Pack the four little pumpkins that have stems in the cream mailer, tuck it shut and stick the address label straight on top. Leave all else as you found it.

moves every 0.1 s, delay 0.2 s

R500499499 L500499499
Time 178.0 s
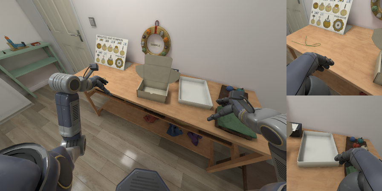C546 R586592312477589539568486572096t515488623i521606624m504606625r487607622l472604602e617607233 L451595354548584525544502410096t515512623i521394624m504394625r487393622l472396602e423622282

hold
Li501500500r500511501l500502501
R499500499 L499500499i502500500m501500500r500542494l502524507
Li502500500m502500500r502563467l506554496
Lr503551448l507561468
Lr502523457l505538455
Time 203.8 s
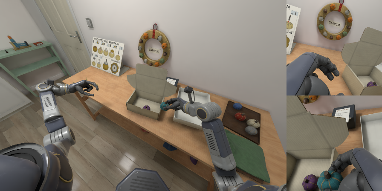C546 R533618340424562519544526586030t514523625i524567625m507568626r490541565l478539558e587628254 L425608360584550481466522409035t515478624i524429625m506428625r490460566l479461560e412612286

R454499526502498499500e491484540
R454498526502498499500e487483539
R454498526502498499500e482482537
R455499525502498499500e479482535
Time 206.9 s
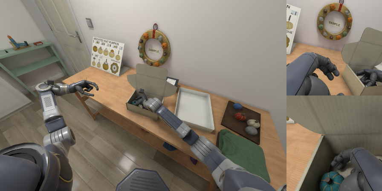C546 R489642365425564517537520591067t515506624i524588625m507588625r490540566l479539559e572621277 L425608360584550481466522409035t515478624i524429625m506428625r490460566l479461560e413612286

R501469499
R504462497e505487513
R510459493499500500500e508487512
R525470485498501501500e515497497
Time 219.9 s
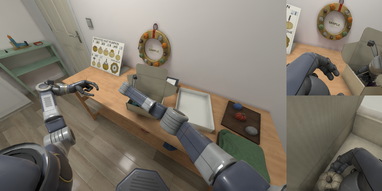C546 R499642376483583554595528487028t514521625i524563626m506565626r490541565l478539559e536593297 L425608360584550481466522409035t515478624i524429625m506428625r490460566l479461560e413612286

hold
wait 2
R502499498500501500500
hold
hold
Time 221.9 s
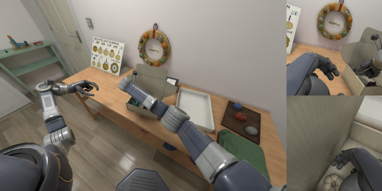C546 R499632375484583554595528486068t515505624i524588625m506588625r490541566l479539560e537590299 L425608360585550481466522409035t515478624i524429625m506428625r490460566l479461560e413612286

R523486477505490502500
R527494473506488502500
R531497469507486502500
R536498465507484502500e557530477
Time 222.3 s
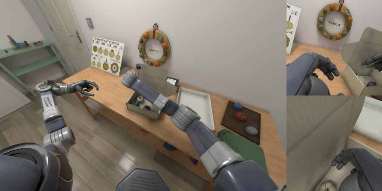C546 R505619369476580555595530497067t515506624i524588625m506588625r490541566l479539560e551594300 L425608360585550481466522409035t515478624i524429625m506428625r490460566l479461560e413612286

R541498466507485502500e558527470
R546498470506486502500e555525462
R549499474505488501500e550523456
R550499477504490501500e544520452
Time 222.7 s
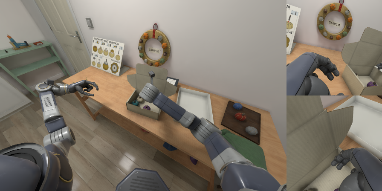C546 R520618355462573556592532521067t515506624i524588625m506588625r490541566l479539560e575607290 L425608360585550481466522409035t515478624i524429625m506428625r490460566l479461560e413612286

R551499480504491500500e538517449
R552499483504492500500e531515446
R553500485503494500500e524512445
R555500487503495499500e518509447
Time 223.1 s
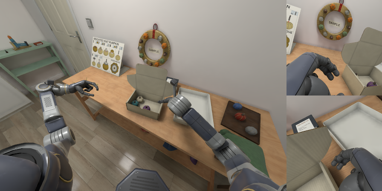C546 R540618345451569554587531539067t515506624i524588625m506588625r490541566l479539560e594616269 L425608360585550481466522409035t515478624i524429625m506428625r490460566l479461560e412612286

R555500488503495499500e512506450
R555500488502496499500e508504454
R555500489502496498500e506501459
R555501490502496498500e505499464
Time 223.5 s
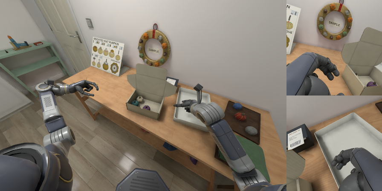C546 R563617340447566553583528548067t515506624i524588625m506588625r490541566l479539560e602621245 L425608360585550481466522409035t515478624i524429625m506428625r490460566l479461560e412612286

R555501490503497498500e504497469
R554501490503497498500e504495473
R554502491502497498500e504494478
R554503492502497498500e505493483
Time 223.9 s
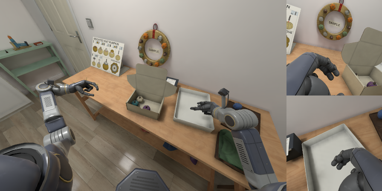C546 R587618336445566552581525554067t515506624i524588625m506588625r490541566l479539560e604621229 L425608360584550481466522409035t515478624i524429625m506428625r490460566l479461560e412612286

R553504492503497498500e506493486
R553504492503498498500e506493490
R553504492503499497500e507492494
R553505493504499497500e507492497
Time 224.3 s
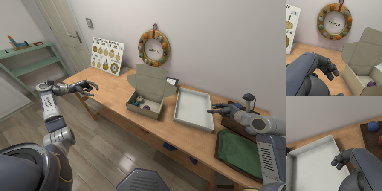C546 R610619332445565552579520558067t515506624i524588625m506588625r490541566l479539560e606618221 L425608360584550481466522409035t515478624i524429625m506428625r490460566l479461560e412612286

R553506494504499496500e508492500
R553507494503500496500e509492503
R552508495503500496500e509492506
R552509495504500496500e510491509
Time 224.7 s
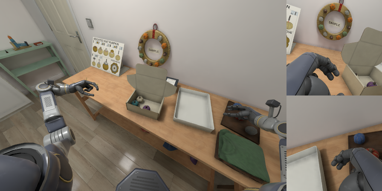C546 R633622329446565554578514561067t515506624i524588625m506588625r490541566l479539560e609614219 L425608360584550481466522409035t515478624i524429625m506428625r490460566l479461560e412612286

R552509495504501496500e510490512
R550509496503501496500e511489515
R545508496503501496500e511489516
R537506496503501497500e509490515
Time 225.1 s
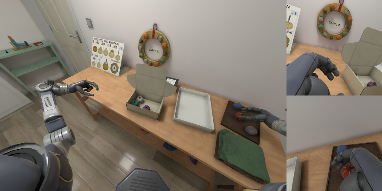C546 R657625328450564558579507561067t515506624i524588625m506588625r490541566l479539560e614610222 L425608360584550481466522409035t515478624i524429625m506428625r490460566l479461560e412612286

R526504497502501498500
R515503498501501498500
R506501498
hold
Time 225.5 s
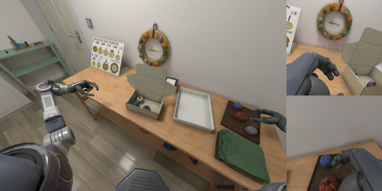C546 R673628326453564561579501561067t515506624i524588625m506588625r490541566l479539560e618606229 L425608360584550481466522409035t515478624i524429625m506428625r490460566l479461560e412612286

hold
hold
hold
hold
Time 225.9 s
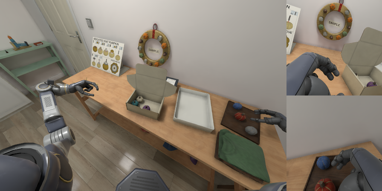C546 R675629326454564561580500560067t515506624i524588625m506588625r490541566l479539560e618605229 L425608360584550481466522409035t515478624i524429625m506428625r490460566l479461560e412612286

R499500500
R498500500
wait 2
R497505502
R495511505
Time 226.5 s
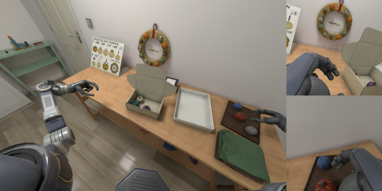C546 R674629327454564561580500560067t515506624i524588625m506588625r490541566l479539560e618606229 L425608360584550481466522409035t515478624i524429625m506428625r490460566l479461560e412612286

R493517507
R492519508
R491518509
R492517508
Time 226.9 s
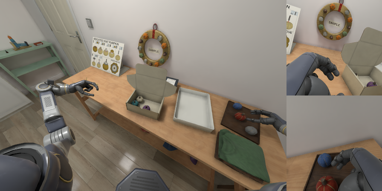C546 R673634329454564561580500561067t515506624i524588625m506588625r490541566l479539560e617608231 L425608360584550481466522409035t515478624i524429625m506428625r490460566l479461560e412612286

R493515507
R494512506
R497506503
R499502500
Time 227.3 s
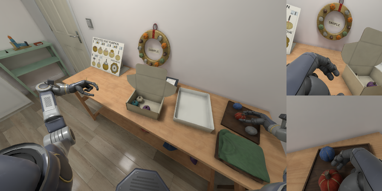C546 R670641332454564561580500560067t515506624i524588625m506588625r490541566l479539560e614611233 L425608360584550481466522409035t515478624i524429625m506428625r490460566l479461560e412612286

hold
hold
Rt500506500i500495500m500496500
Rt500514500i500487500m500488500
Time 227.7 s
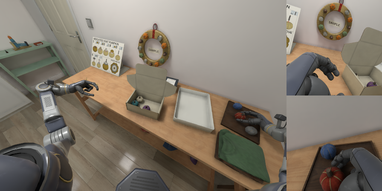C546 R669643334454564561580500560067t515506624i524588625m506588625r490541566l479539560e614611234 L425608360584550481466522409035t515478624i524429625m506428625r490460566l479461560e412612286

Ri500487500m500488500
Rt500511500i500488500m500488500
Rt500501500i499499500m500498499
Rt500509499i499496500m500495499r500500498l500500498
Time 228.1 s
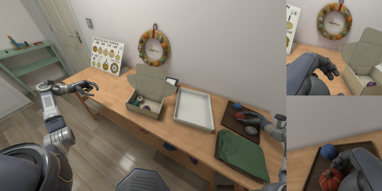C546 R669643334454564561580500560044t515518624i524576625m506577625r490541566l479539560e614611234 L425608360584550481466522409035t515478624i524429625m506428625r490460566l479461560e412612286

Rt501518496i499492498m499492497r500500497
Rt501520496i499490498m499490498l501500497
Rt501517496i499490498m500491498r500500497
Rt501513497i500492499m500492499r500500497l501500497
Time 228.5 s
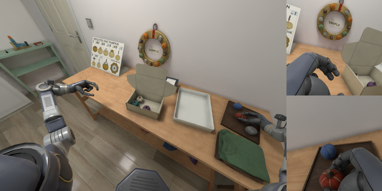C546 R669643334454564561580500560029t516527623i523570625m506571624r490541564l479539558e614611234 L425608360584550481466522409035t515478624i524429625m506428625r490460566l479461560e412612286

Ri500493499
Rt500508498m500494499r500500497l500500498
Rt500505499i500495499m500496499l500500498
R500497499t500501500i500498500m500498500r500501497l500500498
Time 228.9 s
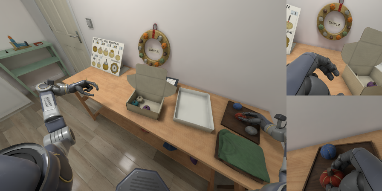C546 R669643334454564561580500560019t516532623i523566624m506567624r490540560l479539555e614611234 L425608360584550481466522409035t515478624i524429625m506428625r490460566l479461560e412612286

R501490498t500500501l500501498
R501482497t500500501i500499500m500498500l500501500e506492494
R500471496499500499500t500501500i500498500m500498500r499501501l500501501
R496465497498499499500r499500503l500500502
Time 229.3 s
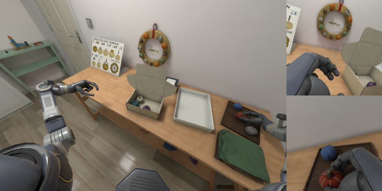C546 R669641333454564561580500560025t515527624i524567625m506568625r490541558l479540552e614611234 L425608360584550481466522409035t515478624i524429625m506428625r490460566l479461560e412612286

R481469503497498500500r500500503l500500503
R465478511497497501500t500503499r500499503
R455486516497497501500i500498500r500499503l501499502e499502496
R451490518496496501500l501499502e500501499
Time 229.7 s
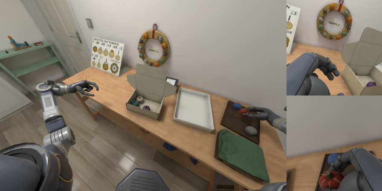C546 R664628334453567558579502562028t515525625i524567625m507568626r490541561l478540555e617607230 L425608360584550481466522409035t515478624i524429625m506428625r490460566l479461560e412612286

R450492518496496501500r500500502e500501502
R450492517496496502500l500500501e500501505
R449492514497497501500m500498500r500500501l500500501e499501506
R448493511497497501500r500500501e499501506
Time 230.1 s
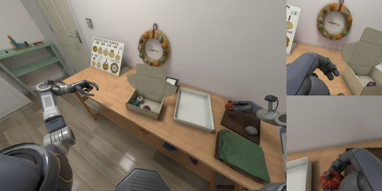C546 R643624342449569551575507566029t514524624i524567626m507568626r490540563l479539557e616608229 L425608360584550481466522409035t515478624i524429625m506428625r490460566l479461560e412612286

R447493508497497501500i500499500e498502506
R447494504497498501500t501503500e498503506
R447495501497498500500e497505505
R447495498498498500500e496506506
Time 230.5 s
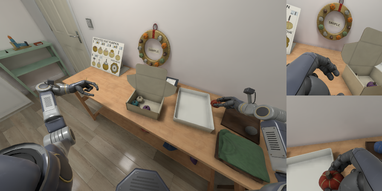C546 R620622346446571546572511568029t514524624i524567626m507568626r490541564l479539558e616609231 L425608360584550481466522409035t515478624i524429625m506428625r490460566l479461560e412612286

R447495495498499500500e495506506
R447497492498499499500e494506507
R448497490498499499500e493507508
R448497489498500499500e493507511
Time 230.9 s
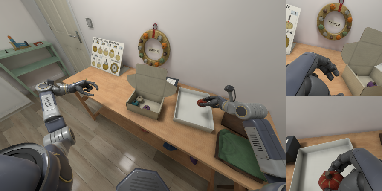C546 R597620345446573542571513569030t515523625i524567626m507568626r490541564l479539558e614611233 L425608360584550481466522409035t515478624i524429625m506428625r490460566l479461560e412612286

R447497490498500499500r500500501l500500501e493506517
R447498493499500499500e493505523
R447498497499500498500e493502532
R447498500499501497500e491499540
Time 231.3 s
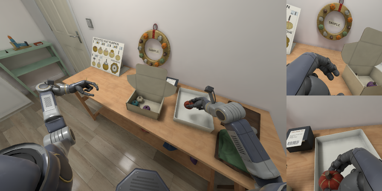C546 R574619341448575540572513569030t515523625i524567626m507568626r490541565l478539559e611615238 L425608360584550481466522409035t515478624i524429625m506428625r490460566l479461560e412612286

R447497505499501497500e487495548
R448497510499501497500e482492553
R449498516500502497500e477489556
R450498520501503496500e472487555
